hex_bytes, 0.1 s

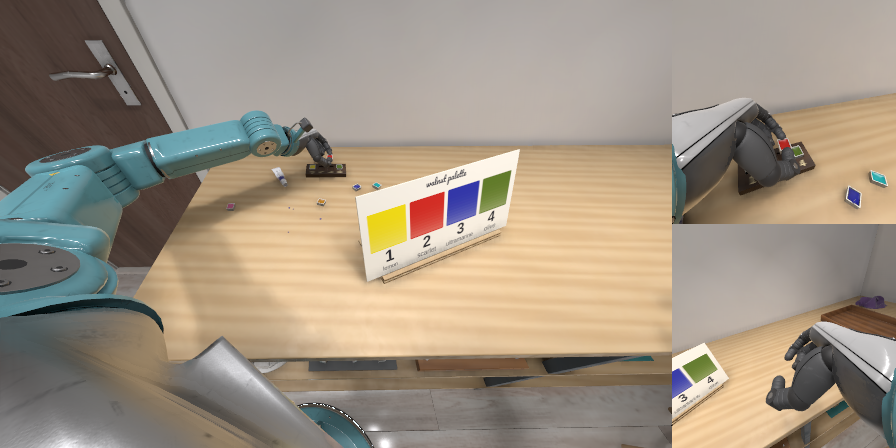R 549 152 84, -54 68 50, 68 0 73, 18, tips 16 24 107, 17 70 108, 6 44 74. L -11 355 549, 68 73 2, 1 3 -100, 7, tips 18 -30 106, 18 -61 108, 7 -43 68. Base. Head 34 49. Camera 1198, 0 75 66, 100 0 0

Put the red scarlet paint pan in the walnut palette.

800800800800800800CF78008008008008008008008008007A37F7804800800800F27800800800800800800800800800800800800800800
